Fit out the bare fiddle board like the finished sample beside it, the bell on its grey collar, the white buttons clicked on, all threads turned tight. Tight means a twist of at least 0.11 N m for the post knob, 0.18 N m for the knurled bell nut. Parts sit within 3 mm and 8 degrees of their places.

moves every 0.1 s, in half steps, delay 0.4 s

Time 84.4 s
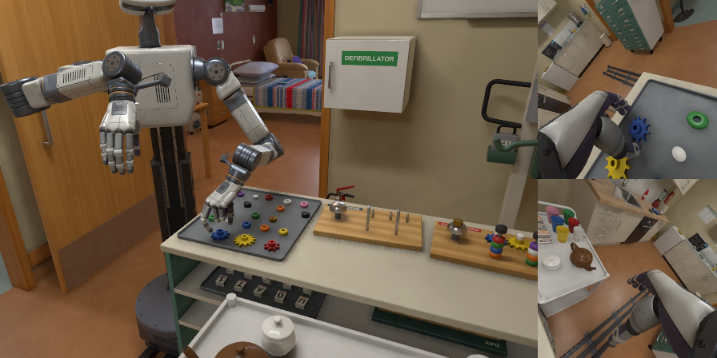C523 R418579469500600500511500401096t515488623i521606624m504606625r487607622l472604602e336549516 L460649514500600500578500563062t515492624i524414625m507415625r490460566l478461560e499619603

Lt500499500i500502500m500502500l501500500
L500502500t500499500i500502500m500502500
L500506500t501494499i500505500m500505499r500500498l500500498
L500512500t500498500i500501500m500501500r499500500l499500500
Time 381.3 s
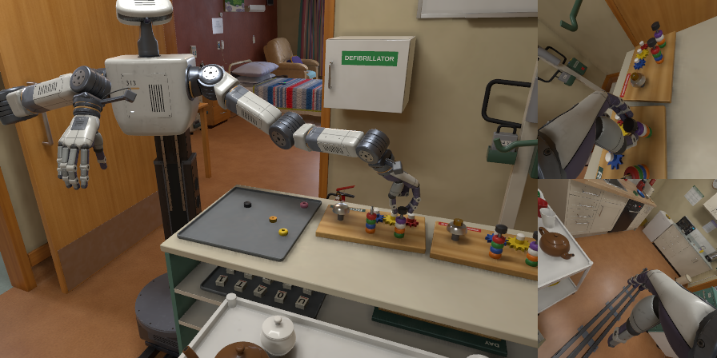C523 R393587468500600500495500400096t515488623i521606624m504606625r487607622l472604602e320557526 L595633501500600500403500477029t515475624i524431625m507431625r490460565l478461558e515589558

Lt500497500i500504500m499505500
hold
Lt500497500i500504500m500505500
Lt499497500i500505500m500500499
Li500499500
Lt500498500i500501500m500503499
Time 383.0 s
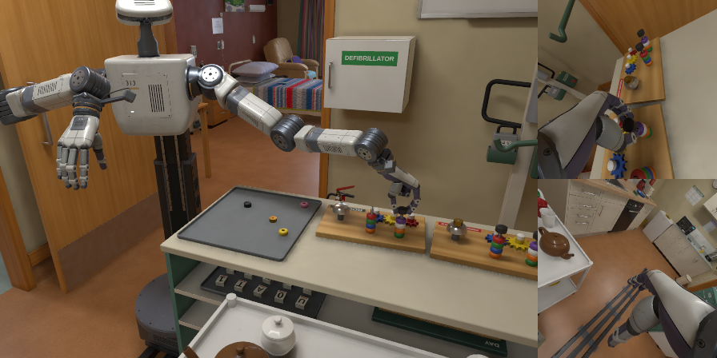C523 R393587467500600500495500400096t515488623i521606624m504606625r487607622l472604602e320557526 L595633501500600501400500502020t517471624i524435625m507436625r490460561l479460555e517592563

L501498501499596501500r500499498
L501498501499584501500l500499499
L500498503497552500500
L500496503t498489497r500498499
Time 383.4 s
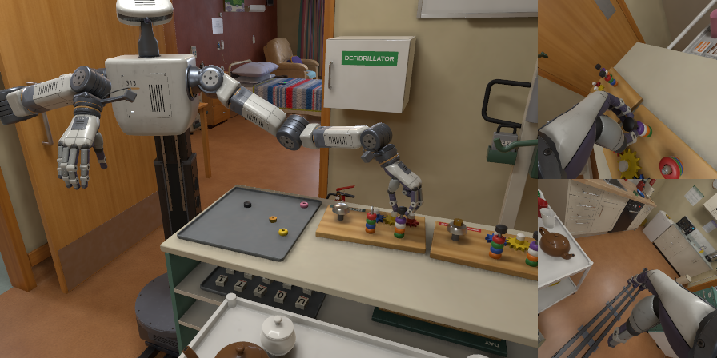C523 R393587468500600500495500400096t515488623i521606624m504606625r487607622l472604602e320557526 L595633501500600501426500568020t517471624i523435626m506437625r490459558l478459552e521596576

hold
hold
L501498501500494500500t499493498i500505498m500504498
L500498500501484501500t500498500i500502500m500501500r500501500
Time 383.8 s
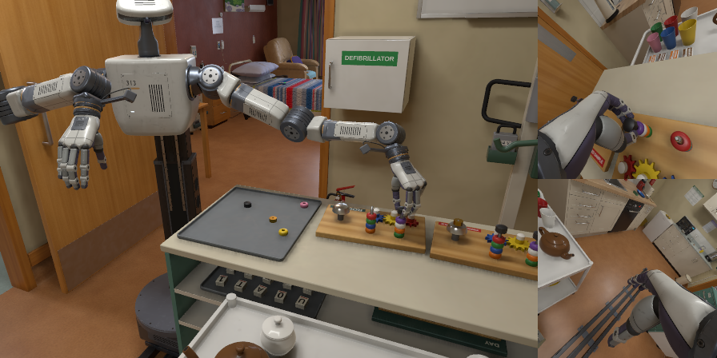C523 R393587467500600500495500400096t515488623i521606624m504606625r487607622l472604602e320557526 L595633501500600500466500594020t516471624i523435626m506437625r490458556l478458551e524588573

L499498499501454501500t500501500i500498500m500499500e489538515
L500498500501424501500t500503500i499496500m500497500
L499500501500406500500t500503500m500497500
L499500499501402499500
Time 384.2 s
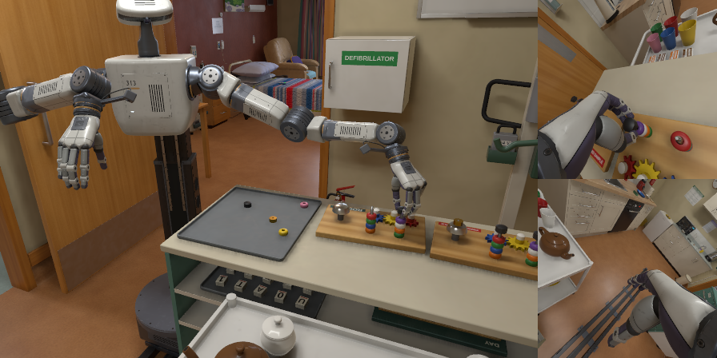C523 R393587467500600500495500400096t515488623i521606624m504606625r487607622l472604602e320557526 L596633501500600500463500593020t516471624i524435625m506436625r490457556l478458551e525588574

L497502497500400500500t501500500i500499500
L498500496500400500500t500499500i500499500m500498500r500500502l500501501
L500500497500398500500t499500500r500501502l500500503
L500500497503404500500t499501500r500501506l501502505
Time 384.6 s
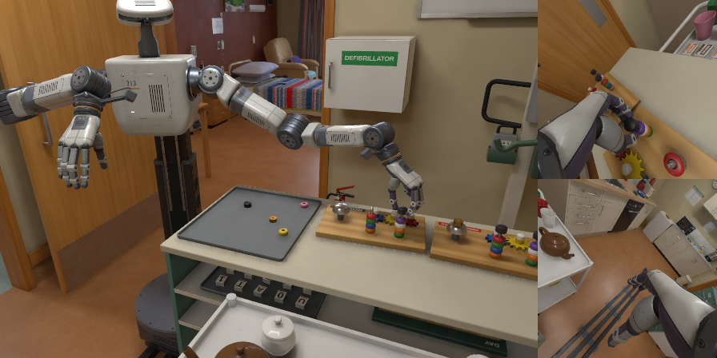C523 R393587468500600500495500400096t515488623i521606624m504606625r487607622l472604602e320557526 L596633501500600500422500562027t516474624i523431626m506433626r490458556l478458551e522595577

L499498499503434500500i501500500r500501504l500501503
hold
L499502501500494500500r500500502l500500502
Li500501500
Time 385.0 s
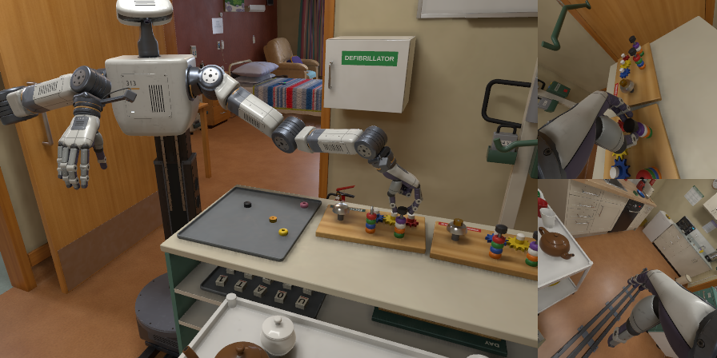C523 R393587468500600500495500400096t515488623i521606624m504606625r487607622l472604602e320557526 L596633501500600499400500497029t515475624i523430626m506431626r490458558l478459553e517595566

L500502500r500500502
Lt500496500i500506500m500506500r500501504l501501503
hold
Li500506500m500506500
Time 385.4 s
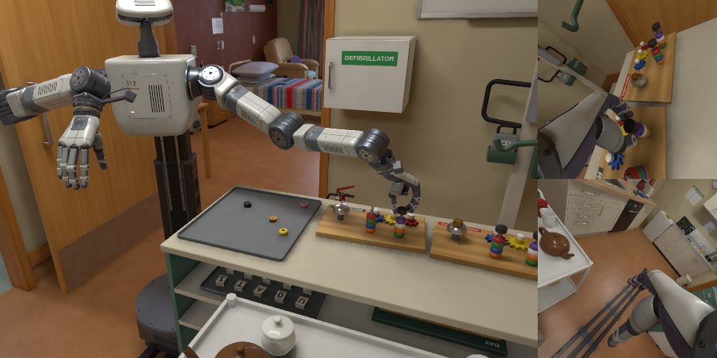C523 R393587468500600500495500400096t515488623i521606624m504606625r487607622l472604602e320557526 L595633501500600500403500477029t515475624i524430626m506431626r490459562l478460556e515589558

Lt500499500i500501499m500501499
Lt500496499i499503499m500503498r500500499
Lt500491498i499505499m500505498r500500497l500500498
Li499505499l501500497
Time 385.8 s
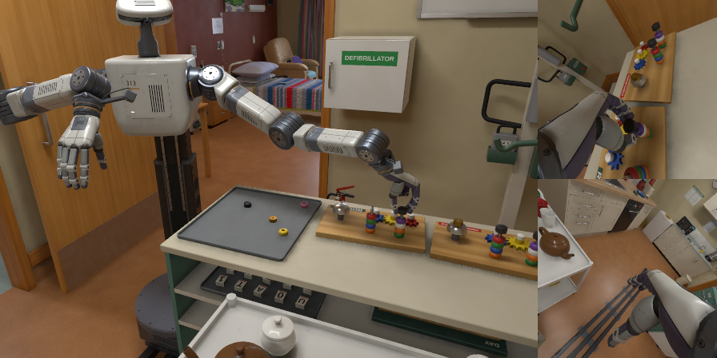C523 R393587467500600500495500400096t515488623i521606624m504606625r487607622l472604602e320557526 L595633501500600500403500477023t515473624i524435626m506435626r491460566l479461559e515589558

Li499505499r500500497
Lt501492498r500500497l501500497
hold
L499500501500520500500r499500497l500500498
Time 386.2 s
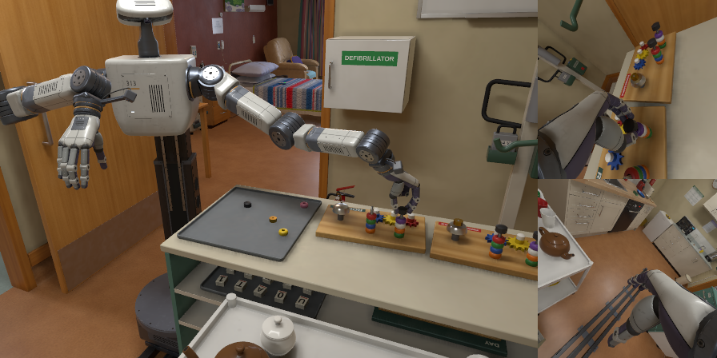C523 R393587468500600500495500400096t515488623i521606624m504606625r487607622l472604602e320557526 L595633501500600500403500477021t515472624i524436626m506436625r491460565l479461559e515589558

L500502503500558500500r499500497l500500498
L500502503500588500500
L500500503499600501500t500491498i499506498m500505498r500499497l500499498
L501502501499604501500t499490497i499507498m500506498l500499498
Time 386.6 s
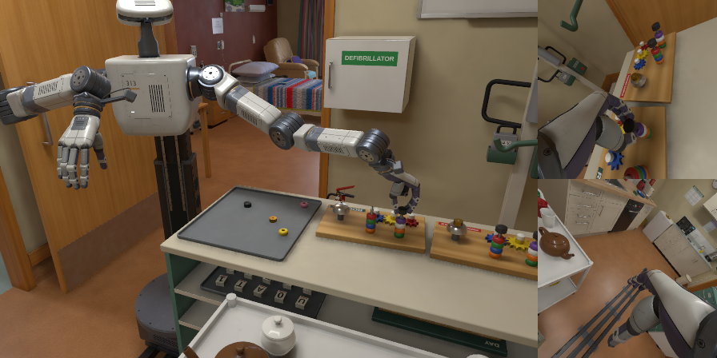C523 R393587468500600500495500400096t515488623i521606624m504606625r487607622l472604602e320557526 L595633501500600500402500478020t515471624i524436626m506436626r491460561l479461555e515589558

L501502501500604500500t498489497i499508498
L500502503500600500500r500499499l500499499
L500502503499596501500r500498499l500499499
L501502501499584501500
